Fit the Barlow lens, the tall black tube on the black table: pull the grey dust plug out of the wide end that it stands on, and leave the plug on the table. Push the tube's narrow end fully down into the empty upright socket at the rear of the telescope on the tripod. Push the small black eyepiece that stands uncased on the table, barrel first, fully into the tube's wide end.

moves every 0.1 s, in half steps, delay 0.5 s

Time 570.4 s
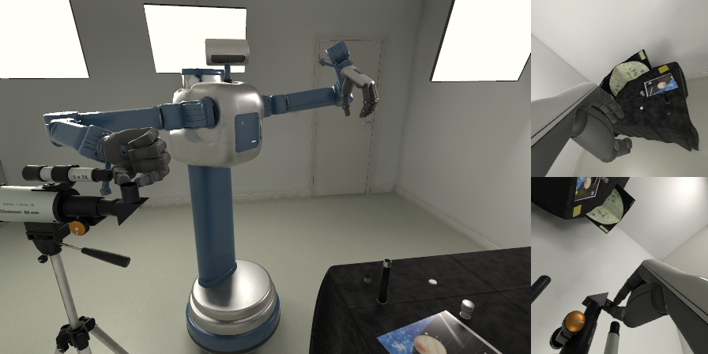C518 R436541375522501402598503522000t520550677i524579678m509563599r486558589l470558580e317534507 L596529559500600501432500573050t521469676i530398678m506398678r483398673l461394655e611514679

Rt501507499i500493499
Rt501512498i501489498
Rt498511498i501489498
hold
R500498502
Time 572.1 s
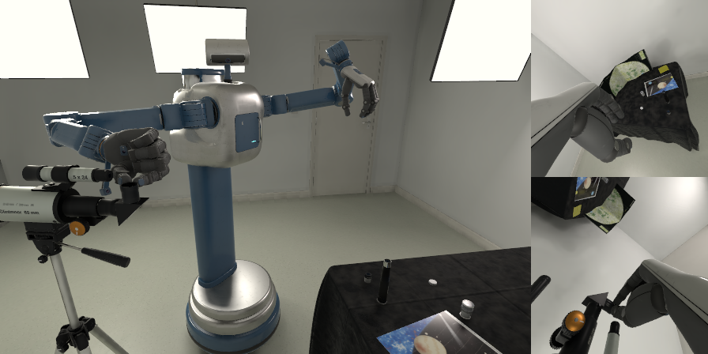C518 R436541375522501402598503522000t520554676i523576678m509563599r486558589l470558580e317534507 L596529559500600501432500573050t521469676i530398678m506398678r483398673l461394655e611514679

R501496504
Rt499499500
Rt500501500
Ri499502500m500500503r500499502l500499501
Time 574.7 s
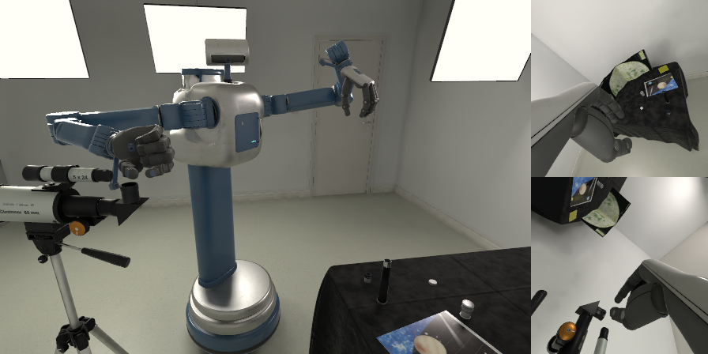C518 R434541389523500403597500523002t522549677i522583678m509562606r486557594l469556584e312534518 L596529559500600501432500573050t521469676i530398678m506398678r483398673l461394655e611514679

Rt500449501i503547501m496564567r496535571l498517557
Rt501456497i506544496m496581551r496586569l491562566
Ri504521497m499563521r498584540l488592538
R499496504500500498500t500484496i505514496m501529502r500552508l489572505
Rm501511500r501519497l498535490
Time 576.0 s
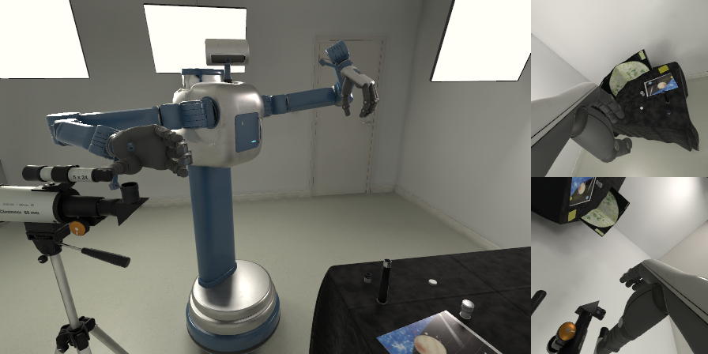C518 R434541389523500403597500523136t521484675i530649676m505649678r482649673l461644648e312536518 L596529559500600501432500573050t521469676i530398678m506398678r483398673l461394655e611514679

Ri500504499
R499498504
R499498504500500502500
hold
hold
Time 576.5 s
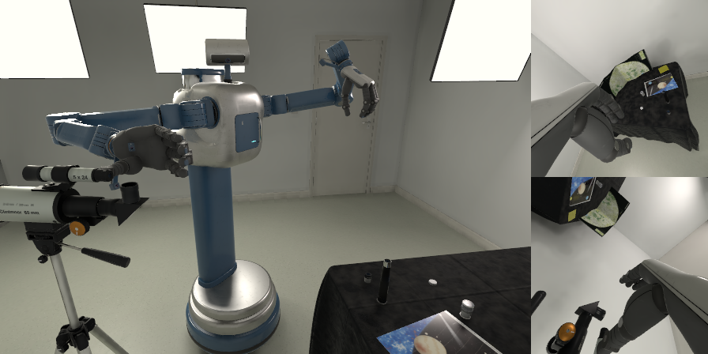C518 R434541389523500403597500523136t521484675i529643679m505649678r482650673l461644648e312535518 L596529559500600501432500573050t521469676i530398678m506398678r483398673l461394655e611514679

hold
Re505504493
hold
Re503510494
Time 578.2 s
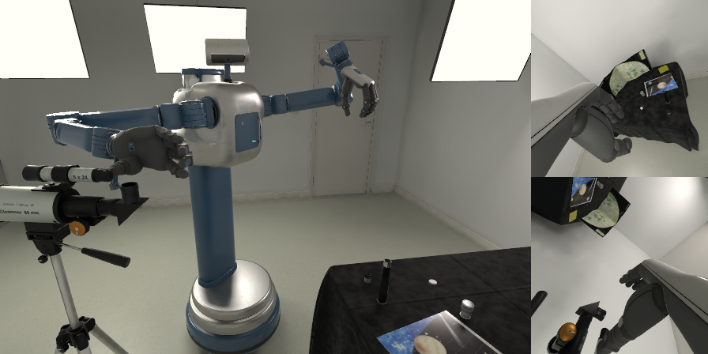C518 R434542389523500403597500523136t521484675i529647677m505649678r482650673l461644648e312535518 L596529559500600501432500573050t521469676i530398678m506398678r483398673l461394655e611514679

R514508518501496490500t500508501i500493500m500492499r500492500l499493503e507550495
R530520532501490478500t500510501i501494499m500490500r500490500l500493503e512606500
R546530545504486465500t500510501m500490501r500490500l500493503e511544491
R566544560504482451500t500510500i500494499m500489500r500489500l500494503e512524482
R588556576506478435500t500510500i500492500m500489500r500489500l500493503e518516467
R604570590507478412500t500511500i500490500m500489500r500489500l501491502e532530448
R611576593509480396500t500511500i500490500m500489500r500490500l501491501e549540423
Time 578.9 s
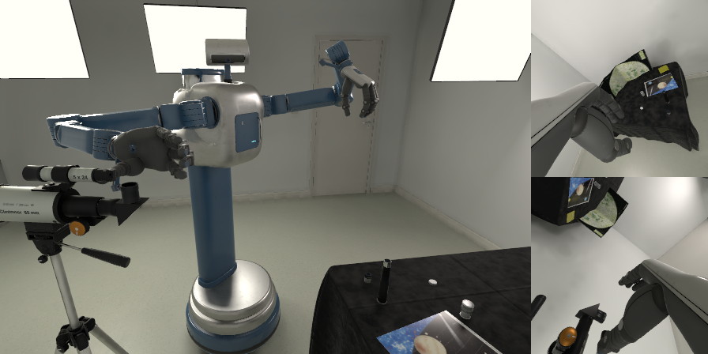C518 R436543390524500403597496524129t521491676i529639679m505643677r482643673l460636651e312544518 L596529559500600501432500573050t521469676i530398678m506398678r483398673l461394655e611514679

R604580586512488388500t500511500i500490500m500489500r500490500l500490500
R588584572518496387500t500511500i500489500m500489500r500489500l500490499
R567584554520502403500t500510500i500489500m500489500r500489500l500490499e597502357
R547576538519504429500t500510500i500489500m500489500r500489500l500497500e602458350
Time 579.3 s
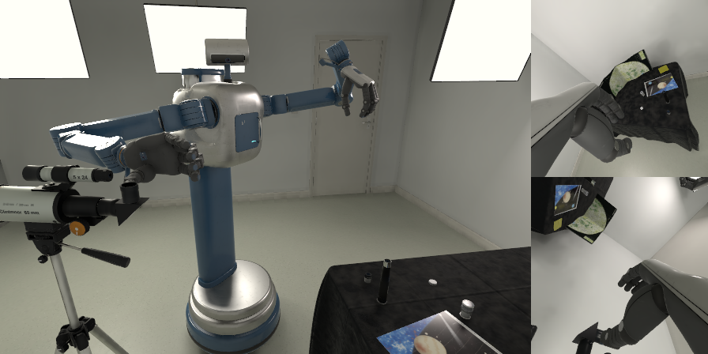C518 R449551401540500408590484540101t521505677i530628678m505627678r483628673l461626655e314547517 L596529559500600501432500573050t521469676i530398678m506398678r483398673l461394655e611514679

R537560536514500452500t500509500i500495500m500495500r500495500l500497500e608420351
R537542536510496468500t500502500i500495500m500495500r500495500e610418369
R541528537511492476500t500503500i500496500
R548528544517490478500t500501500i500498500m500499500
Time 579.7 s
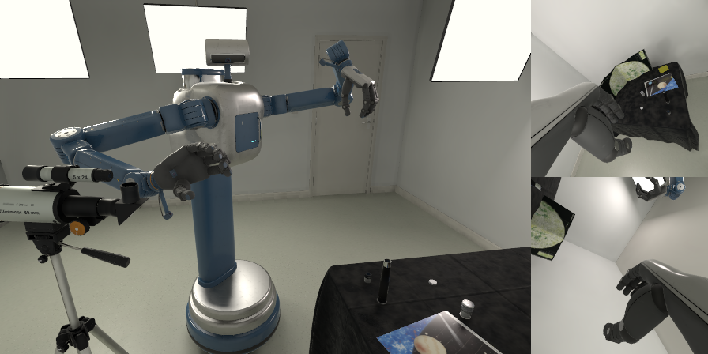C518 R466558415550485415568445549077t521517677i530616678m505615678r483616673l461613655e323552503 L596529560500600501432500573050t521469676i530398678m506398678r483398673l461394655e611514679

R557534553525488475500t500506500i500497500m500499500
R566540560532486470500t500502500i500499500e648484409 L499498504
R575544565540484469500
R579548571544482468500
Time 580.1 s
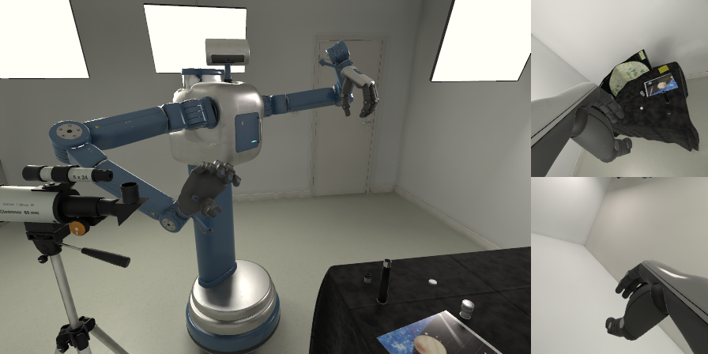C518 R473569421545478413546422544061t521525677i530608678m505606678r483607673l461609655e343539478 L596529559500600501432500574050t521469676i530398678m506398678r483398673l461394655e611514679

R582548572546480466500t500499500
R581548566546482466500e648538459
R575542553540484469500e626544474
R570538544535486471500e595560490
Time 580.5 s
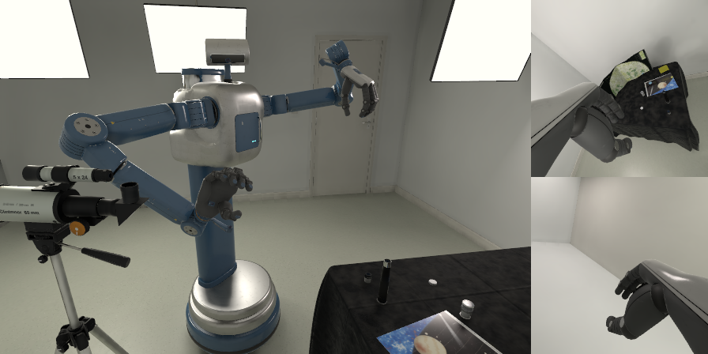C518 R484577431550485414525408531054t521529677i530604678m505605678r483606673l461609655e369535461 L596529560500600501432500573050t521469676i530398678m506398678r483398673l461394655e610514679

R572540539535488471500e564576500 L499498504
R575542535537488471500e562584508
R579544534538488469500e566584512
R587548535540486467500e575584517
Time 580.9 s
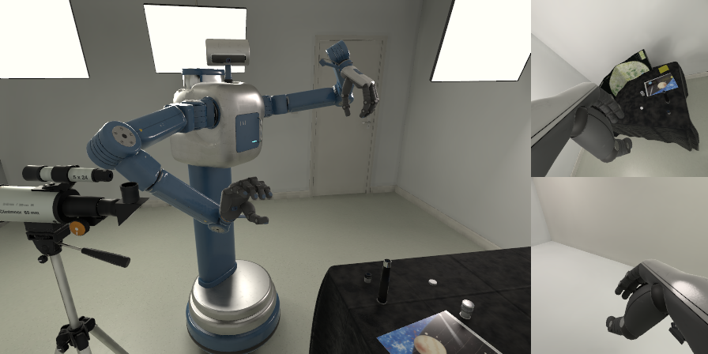C518 R501588443558499419501400502055t521528677i530605678m505605678r483606673l461609655e396542453 L596529559500600501432500573050t521469676i530398678m506398678r483398673l461394655e611514679

R594552539542486464500
R596554538544486464500
R596554538544486464500
R596554538544486464500e554594546
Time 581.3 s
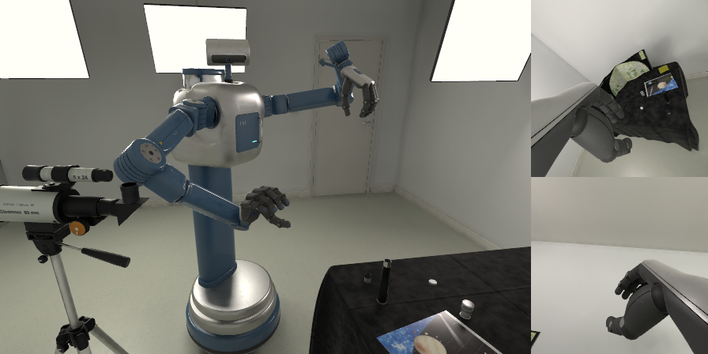C518 R516598450565506424481405476056t521528677i530605678m505605678r483606673l461609655e410558454 L596529560500600501432500573050t521469676i530398678m506398678r483398673l461394655e610514679

R594554539544484464500e534610558
R591556537546484464500e521620570
R591554535544486462500e527610573
R593556535544486462500
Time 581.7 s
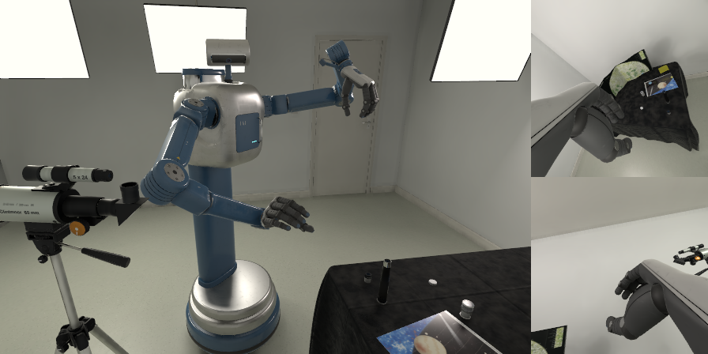C518 R535610457574509433462423448056t521528677i530605678m505605678r483606673l461609655e425574460 L597529559500600501432500573050t521469676i530398678m506398678r483398673l461394655e610514679

R591558533542486464500
R588564529538486469500
R579572520531488476500e557540549
R567582508522492483500e554532548
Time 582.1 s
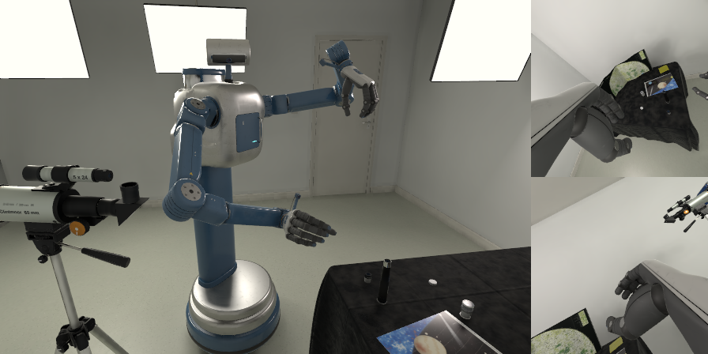C518 R555622465582508443452455424056t521528677i530605678m505605678r483606673l461609655e431597473 L596529560500600501432500573050t521469676i530398678m506398678r483398673l461394655e610514679

R554586495515496490500e552526544
R543584489e546522543
R532572486502498502500e539518535
R521550489e530512526
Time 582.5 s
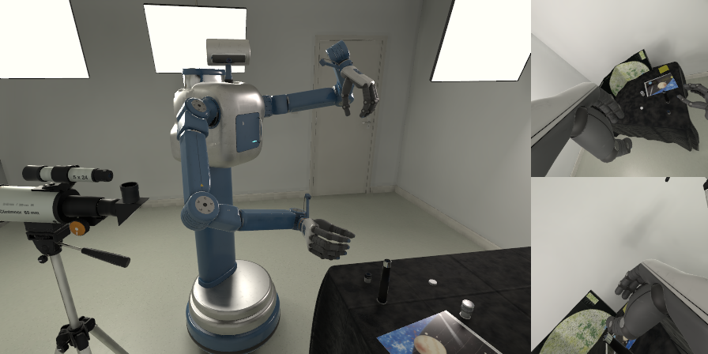C518 R574635471588501452452490413056t521528677i530605678m505605678r483606673l461609655e442609485 L597529560500600501432500573050t521469676i530398678m506398678r483398673l461394655e611514679

R509528493e518506516
R504510498
R498500498
hold
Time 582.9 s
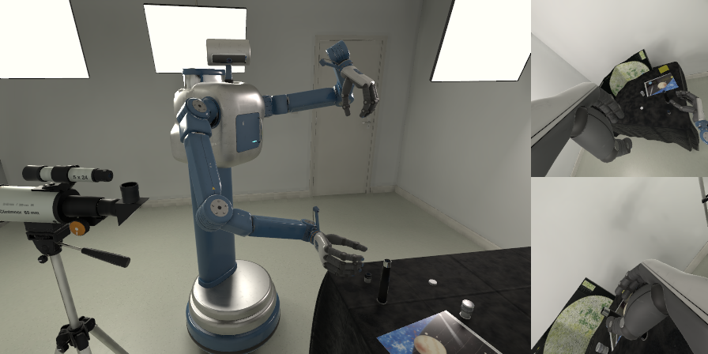C518 R585652470589499454454501411056t521528677i530605678m505605678r483606673l461609655e452614493 L597529560500600501432500573050t521469676i530398678m506398678r483398673l461394655e611514679

R498496500
hold
hold
R498498498
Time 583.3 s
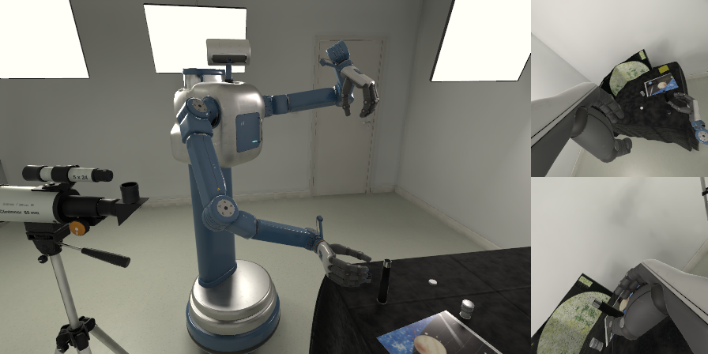C518 R587658469589499455455500411056t521528677i530605678m505605678r483606673l461609655e453615495 L597529560500600500432500573050t521469676i530398678m506398678r483398673l461394655e610514679

R499498496
hold
R498498498
hold
hold
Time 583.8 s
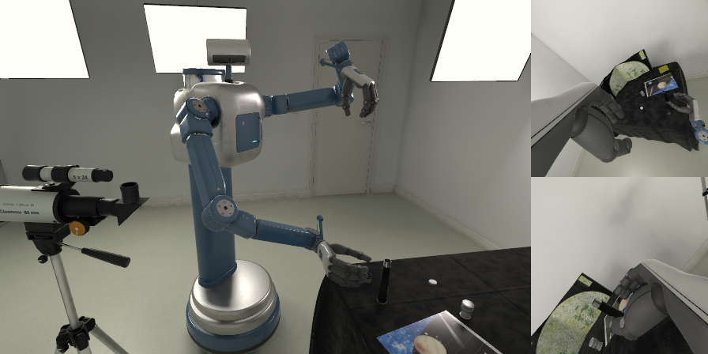C518 R587658469589500455455500411056t521528677i530605678m505605678r483606673l461609655e453615495 L597529560500600500432500573050t521469676i530398678m506398678r483398673l461394655e610514679

R507506493t500503500i500497500m500497500r500497500l500497500
R518516486t500505500i500495500m500495500r500495500l500495500
R535530473t500505500i500495500l500495500
R546536466t500502500i500499500m501500500r500497500e561498533
R548532466t500506499i500497500m500499500l500498500e565494534
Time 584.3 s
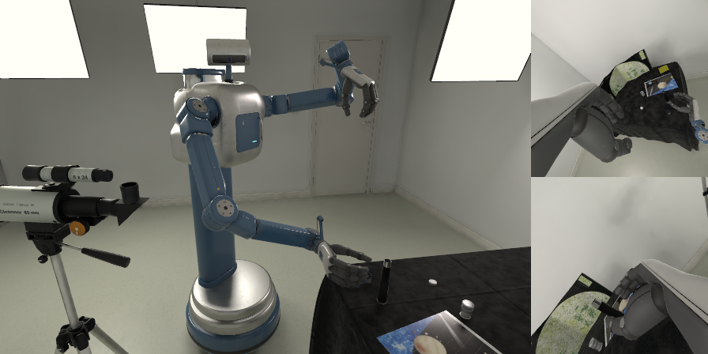C518 R587658469589500455455500411056t521528677i530605678m505605678r483606673l461609655e453615495 L597529560500600500432500573050t521469676i530398678m506398678r483398673l461394655e610514679

R545518470t500499500i500499500m500500501e558492531
R532508482t500503500i500497500m500498500
R521500489t500499500i500501500
R507496495
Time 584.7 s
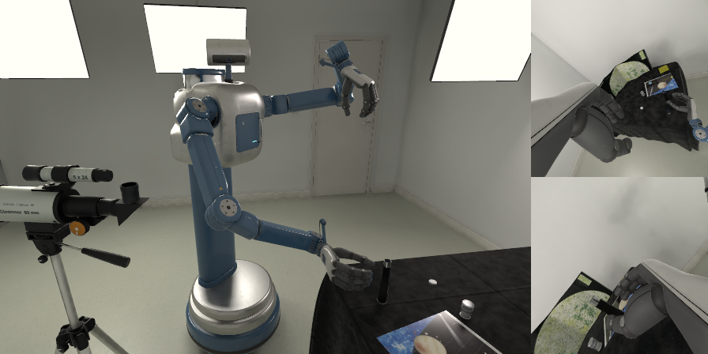C518 R592663465589499455455500411046t522532677i530600678m505600678r483601673l461604655e460615500 L596529560500600500432500573050t521469676i530398678m506398678r483398673l461394655e611514679

R502494498
hold
hold
Rt500501500i500498500m500498500r500499500l500498500
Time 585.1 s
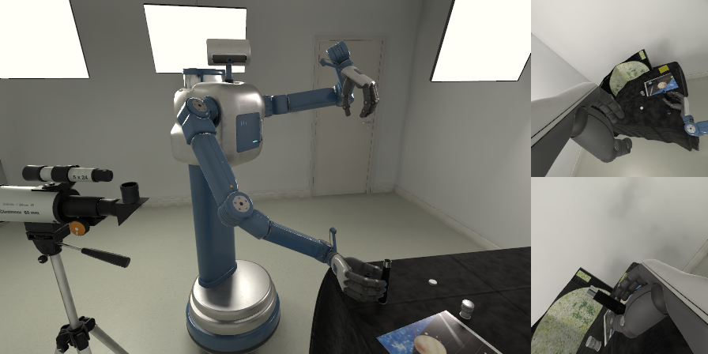C518 R601667459589499455455500411043t522535677i530598678m506599678r483600673l461603655e469614504 L597529560500600501432500573050t521469676i530398678m506398678r483398673l461394655e611514679

Rt500504500i500495500m500495500r500495500l500495500
Ri500495500
Rt500504500i500495500m500495500r500495500l500495500
Rt500503500i500495500m500495500r500495500l500495500
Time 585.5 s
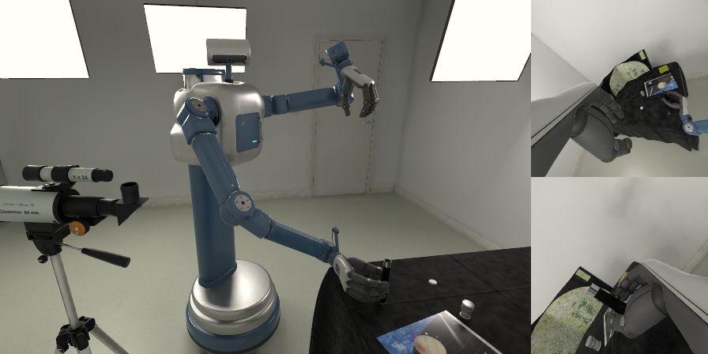C518 R602667459589500455455500411042t522534676i530598678m506598678r483600673l461602655e469614504 L597529560500600500432500573050t521469676i530398678m506398678r483398673l461394655e610514679

Rt500503500i500495500m500495500r500495500l500495500
Rt500503500i500495500m500495500r500495500l500495500
Rt500503500i500494500m500495500r500495500l500495500
Rt499499500i500494500m500499500r500495500l500495500
Ri500494500m500501500r499500500l500495500
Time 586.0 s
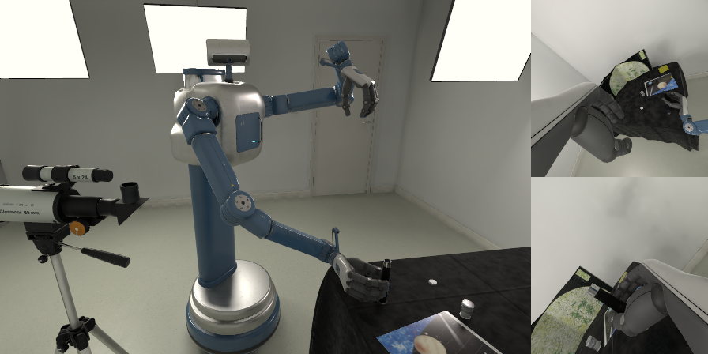C518 R602667459589500455455500411031t522539676i530591678m506591678r483593673l461595655e469614504 L597529560500600500432500573050t521469676i530398678m506398678r483398673l461394655e610514679

Rt500505499i500499499m500499499r500499500l500495500
Rt501512498i500498499m500497499
Rt501517496i500496497m500495498r500498499
Ri500493498r500497499
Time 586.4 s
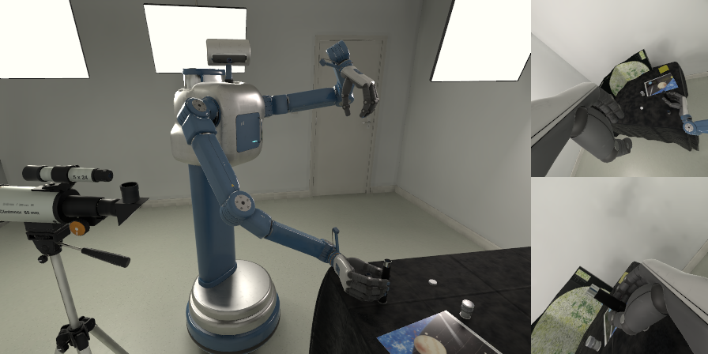C518 R602667459589500455455500411027t522539677i530585679m506588678r482588673l461589655e469614504 L597529560500600500432500573050t521469676i530398678m506398678r483398673l461394655e610514679

Ri500492498m500495499l500499500
hold
Rt500513497
Rm500495498
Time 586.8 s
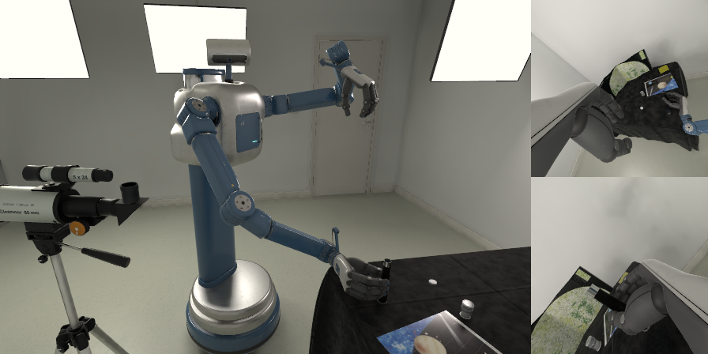C518 R602667459589500455455500411024t522542676i530586678m506588678r482588673l461585655e469614504 L597529560500600500432500573050t521469676i530398678m506398678r483398673l461394655e610514679

hold
hold
hold
R496498501
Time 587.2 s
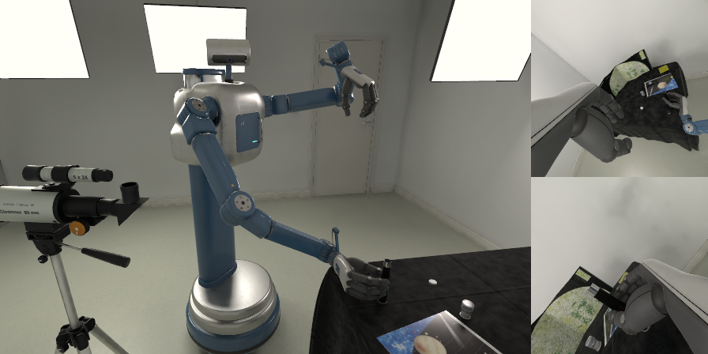C518 R602667459589500455455500411024t522542676i530586678m506587678r482588673l461584655e469614504 L597529560500600500432500573050t521469676i530398678m506398678r483398673l461394655e610514679

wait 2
R496486501 L495500495
R496472501 L492502487500502500500
R496446501e491484473 L489508473500504500500
R496426501496500502500e487478463 L485512460500506500500
R492414503487502508500e487474463 L482516450500508500500
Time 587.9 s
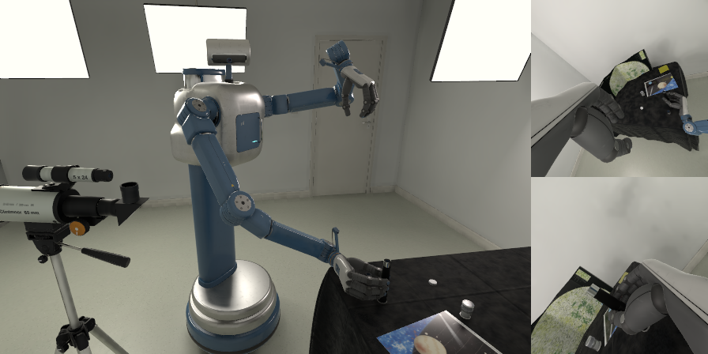C518 R601667459589500455455500411024t522541676i530586678m506587678r482588673l461584655e469614504 L597529560500600500432500573050t521469676i530398678m506398678r483398673l461394655e610514679

R487418508476502515500e492476469 L481516444500508500500
R484426514463504523500e499478474 L481518442500508498500
R478438515451506528500e503480479 L481518442498508498500
R476448521445506531500e506480481 L481518442498508500500
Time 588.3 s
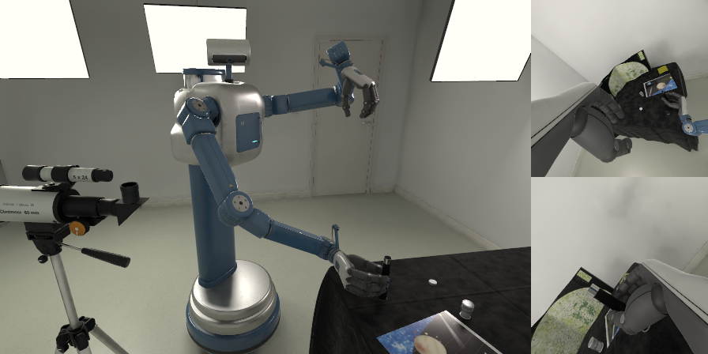C518 R601658459589501454454499411024t522541676i530586678m505587678r482588673l461584655e466611498 L595531555500600500434499575050t521469676i530398678m506398678r483398673l461394655e611515674

R476448519442506534500e503476479 L483518442498508500500
R477450523442506534500e501474478 L483520442498508498500
R476450521442508534500e501470474 L481520442498508498500
R476450521444508533500e498468470 L481518442498508500500
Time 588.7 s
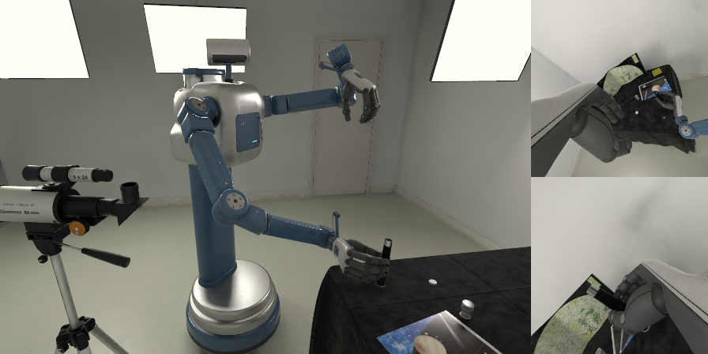C518 R599645461588504452454477414024t522541676i530586678m505587678r482588673l461584655e463607491 L593534545500600501438499578050t521469676i530398678m506398678r483398673l461394655e611516664

R476450521444506533500e494462467 L481518444498508500500
R476452521442506536500e489458463 L483518444498508498500
R477452523442506536500e489452461 L481518444498508498500
R477452523444506535500e487448457 L481518444498508500500
